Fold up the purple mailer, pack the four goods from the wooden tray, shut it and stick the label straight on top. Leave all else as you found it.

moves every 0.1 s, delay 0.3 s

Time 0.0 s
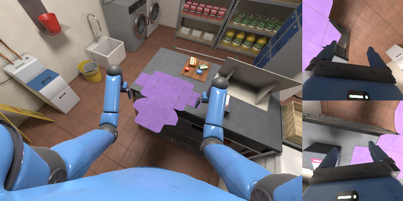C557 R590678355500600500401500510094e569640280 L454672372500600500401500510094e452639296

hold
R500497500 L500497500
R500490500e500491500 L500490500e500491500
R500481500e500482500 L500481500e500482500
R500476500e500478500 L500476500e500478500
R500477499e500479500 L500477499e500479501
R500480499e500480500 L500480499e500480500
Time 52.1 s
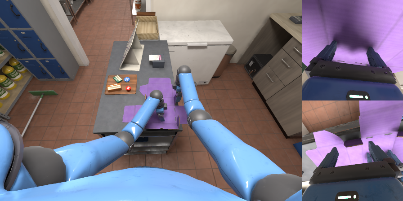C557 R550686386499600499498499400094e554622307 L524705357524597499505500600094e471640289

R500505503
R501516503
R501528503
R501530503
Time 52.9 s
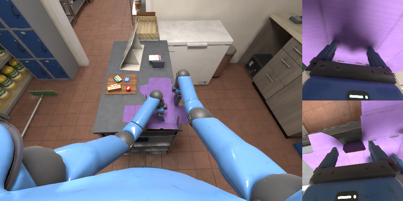C557 R550696386499600500498500400094e554619310 L524705357524597499505500600094e471640289

R501504495
R500501494
R500499496
R501497497
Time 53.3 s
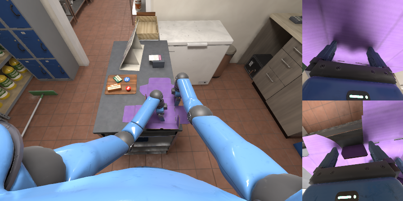C557 R550700385500600500498500400094e554621308 L524705357524597499505500600094e471640289

R501494497
R501493495
R500493493
R500493492 L499517498
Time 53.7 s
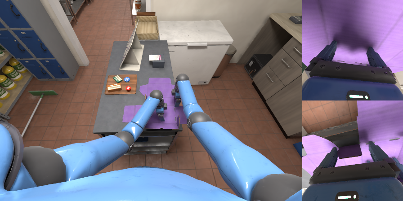C557 R550698382500600501498501400094e554625304 L524705357524597499505500600094e471640289

R500494491
R501495488
R501495487
R501497484
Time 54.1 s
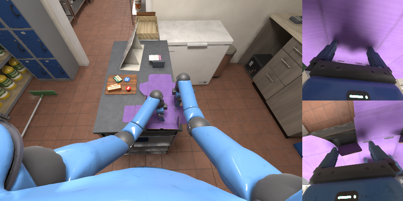C557 R550693380500600502498502400094e554629299 L524705357524597499505500600094e471640289

R500497482
R499498480496504500500
R497500478496510500500
R494503475496517500500
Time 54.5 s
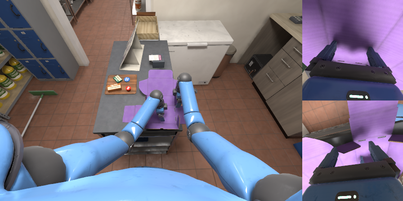C557 R550688374500600503498503400094e555634293 L524705357524597499505500600094e472640289

R492506474496523500500
R491509476496524501500
R492511481496522501500
R495512487496517500500
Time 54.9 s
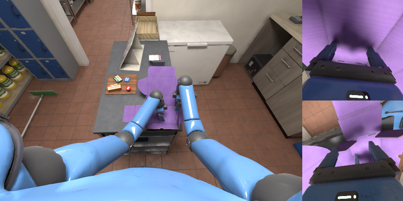C557 R548686365500600503479503402094e554640284 L524705357524597499505500600094e472640290

R497511492497512500500
R498511497497506501500
R500511501497502501500 L499516498
R501512502 L499508498
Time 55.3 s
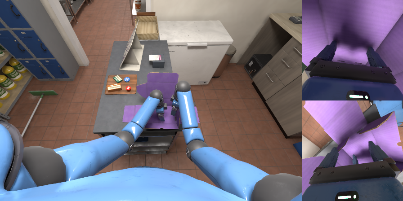C557 R544687357500600502452502412094e553643279 L524705358524597499505500600094e472640290

R501514502 L498498497499500501500
L490485494500499506500
L481473493500498512500
L471469484500498515500
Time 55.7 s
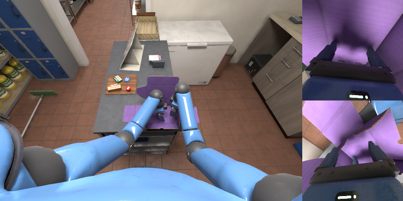C557 R544688357501600503449503414092e553643278 L524705357523597499505500600094e471641289

L463468476500499515500
L462475471499500510500
L463485471
L460497480
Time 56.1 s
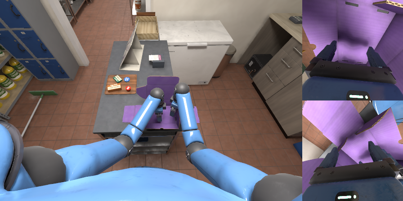C557 R544688357501600503448503414092e553643278 L514693350506600501502499600094e468644281

L460505492
L475508506500500501500
L493506516501500501500
L501501523502500500500
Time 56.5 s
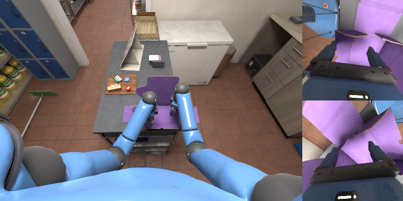C557 R544688357501600503448503415093e553643278 L497688339501600500503500600094e459649270

L502497527502500500500
L501495529502500500500
L500497529502500500500
L500502527
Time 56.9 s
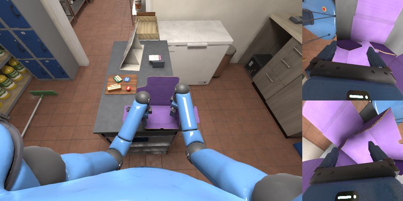C557 R544689357501600503448503415093e553643277 L492689345501600503503497600094e460648274

L501506524
L501509515498500501500
L500511506496500501500
L500512502
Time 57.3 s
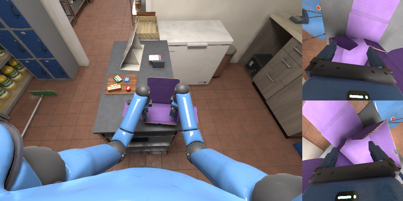C557 R544689357501600503448503414094e553643278 L493686356501600504503496600094e463645283

L500512501500500500486
L500513501
L500514502
R500506499
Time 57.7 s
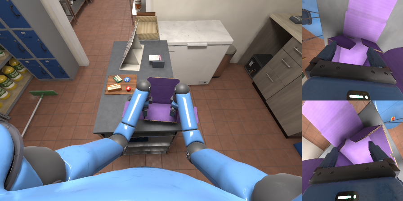C557 R544689357501600503449503414094e553643278 L493687358500600498503502600094e464643287

R500502499 L499515502
R500497499
R501492500497503501460
R502493500501515503460
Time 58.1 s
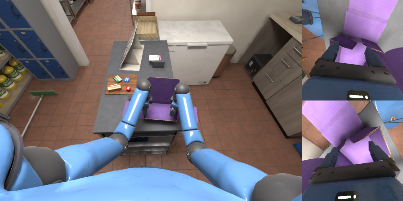C557 R544689357500600503449503414094e553643278 L493687358500600497503503600080e464643288

R503497499505527504460
R505499499507533504460
R505500500507534504460
R505500500507534504469
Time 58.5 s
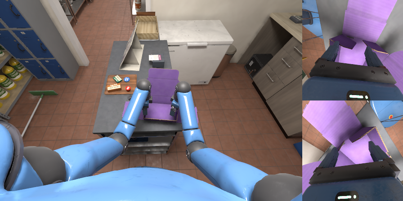C557 R544686355498600504436501423083e554644275 L493687358500600497503503600080e464642287

R505500500507534504500
R506500499507534505500
R506500499507531504500
R504500500504519502500
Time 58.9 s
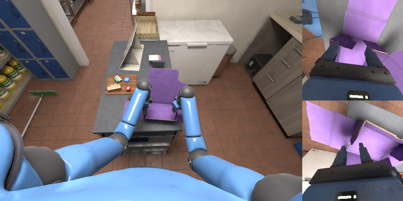C557 R547685355497599517406503466030e555647267 L493687358500600498503503600080e464643287

hold
R499501503500501500500
hold
R500501502
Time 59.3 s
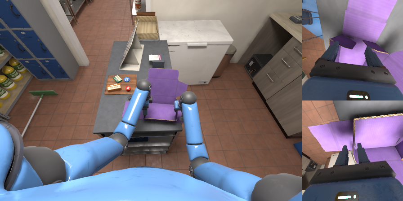C557 R549685354500597526400499502030e555648262 L493687358500600498503502600080e464643287

hold
hold
hold
R499501501
R498501501
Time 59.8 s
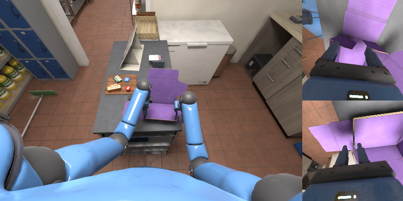C557 R549685354500597526400499502030e555648262 L493687358500600498503502600080e464643287

hold
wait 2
R500494502500500500530
R500489502499498500540
R499492504498486498540
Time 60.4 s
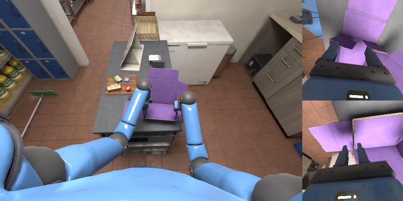C557 R548685353500597526400500502030e555648262 L493687358500600498503502600080e464643287

R498498506496474497540
R498501507495469496540
R499501507495468496531
R499501506495468496500
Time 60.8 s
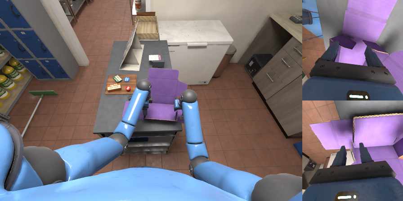C557 R548681354498597524401501487056e555648266 L493687358500600498503502600080e464643287

R499501506495468496500
R499501506496468496500
R499501506496467496500
R499500506495467496500
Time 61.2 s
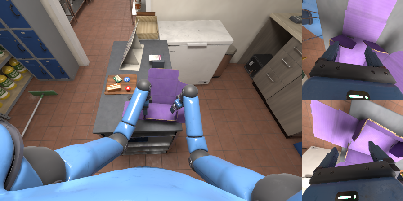C557 R548681356495599514419504442094e555645272 L493687358500600498503502600080e464643287

R499500507495468496500
R500501507496468496500
R500502506496470496500
R499507504497482498500
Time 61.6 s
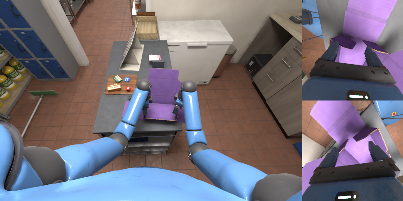C557 R547681358496600505457503410094e554642279 L493687358500600498503502600080e464643287

R499512503499494499500
R500513502
R500512501
R500509501
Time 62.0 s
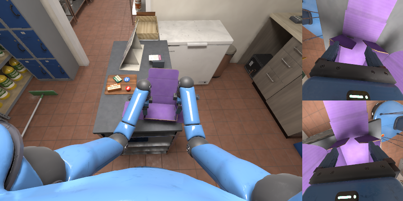C557 R547683359499600499491499400094e554641282 L493687358500600498503502600080e464643287

R500507502500501500488 L499514498
L499508498
R500508502500500500474 L499501499
L499493500
